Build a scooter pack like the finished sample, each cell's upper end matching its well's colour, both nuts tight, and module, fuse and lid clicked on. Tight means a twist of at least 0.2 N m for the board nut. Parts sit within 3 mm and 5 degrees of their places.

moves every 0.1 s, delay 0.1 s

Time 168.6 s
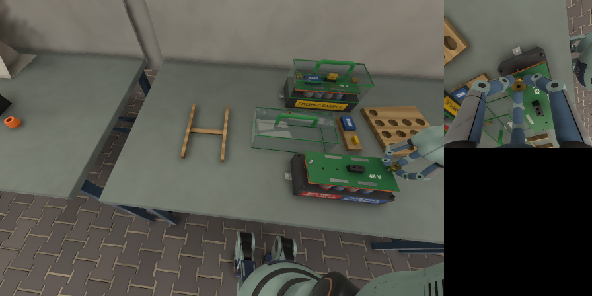C560 R621612303500600500414500449020t500485646i515509646m482510646e565509250

R500505500
R500506500
R500506500
R500505500
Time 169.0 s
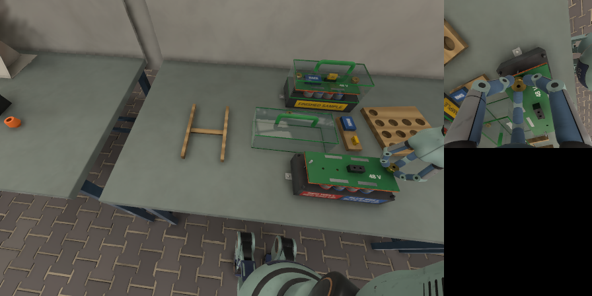C560 R621614303500600500414500449020t500485646i516509646m482510646e565510251

Rt500511494i486494493m515490491
R500500500t500513494i485493492m517489490
Ri484493492m518489490
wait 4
Rt500511494i486494493m516490491
R499500500500505500500t500509496i488496495m514491493
R499500500500524500500
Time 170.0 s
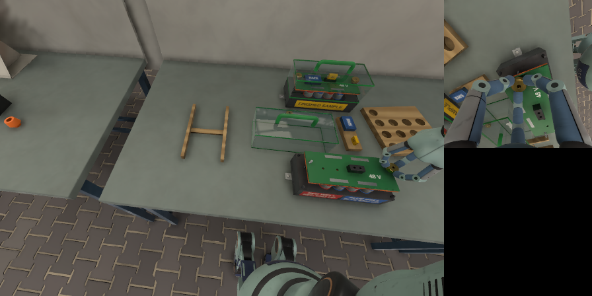C560 R622614303500600500414500449020t500485646i515509646m482510646e566510251

R499500499500544500500
R499501499500554500500t501511495i486494493m515490492
R499501499500557500500t501513494i484493492m517489491
R499500500500557500500t501514493i483493491m519488489
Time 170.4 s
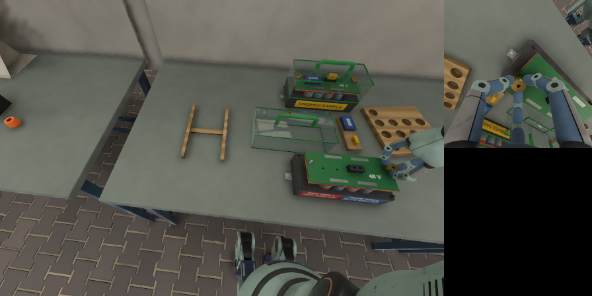C560 R621614302500600500400500501020t500484646i516509646m482510646e565510251

R498500500500556500500
R498501500500556500500
R498501501500556500500m519489489
R498500501500555500500
